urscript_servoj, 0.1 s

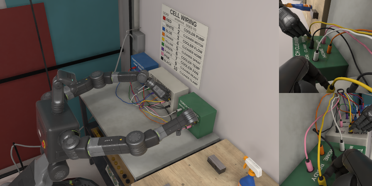R joints 114 38 -96 39 131 -67 -115, 738 -339 116, 69 -5 -72, -6 99 -14, 1, tips 15 37 124, 15 61 125, 7 45 63, -10 43 56, -22 42 51. L joints 110 3 -86 45 103 -47 -69, 736 -74 118, 68 -3 -73, 5 100 0, 3, tips 17 -34 124, 16 -57 126, 7 -45 63, -11 -43 56, -22 -42 51. Torso joints 173. Base. Camera -130 -1243 1215, 40 70 -59, 87 -49 0
servoj([1.9949, 0.6653, -1.6732, 0.6733, 2.2880, -1.1728, -2.0154]) # right
rq_move(253) # right
set_thumb([0.015, 0.037, 0.124]) # right
set_index([0.015, 0.061, 0.125]) # right
set_middle([0.007, 0.045, 0.063]) # right
set_ring([-0.010, 0.043, 0.056]) # right
set_little([-0.022, 0.042, 0.051]) # right
servoj([1.9166, 0.0581, -1.5024, 0.7800, 1.8010, -0.8130, -1.1981]) # left
rq_move(248) # left
set_thumb([0.017, -0.034, 0.124]) # left
set_index([0.016, -0.057, 0.126]) # left
set_middle([0.007, -0.045, 0.063]) # left
set_ring([-0.011, -0.043, 0.056]) # left
set_little([-0.022, -0.042, 0.051]) # left
set_torso([0.173])
set_base([0.000, 0.000, 0.0000])

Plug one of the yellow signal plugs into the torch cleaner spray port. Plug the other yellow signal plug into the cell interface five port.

servoj([1.9857, 0.6373, -1.6674, 0.6191, 2.2911, -1.1824, -2.0377]) # right
rq_move(255) # right
set_thumb([0.016, 0.061, 0.113]) # right
set_index([0.021, 0.034, 0.113]) # right
set_ring([-0.010, 0.044, 0.056]) # right
servoj([1.9096, 0.0410, -1.4910, 0.7319, 1.8095, -0.8193, -1.2337]) # left
rq_move(255) # left
set_thumb([0.019, -0.059, 0.114]) # left
set_index([0.020, -0.032, 0.115]) # left
set_middle([0.007, -0.044, 0.063]) # left
set_ring([-0.010, -0.043, 0.056]) # left
set_little([-0.021, -0.041, 0.051]) # left
set_base([0.000, 0.000, 0.0006])
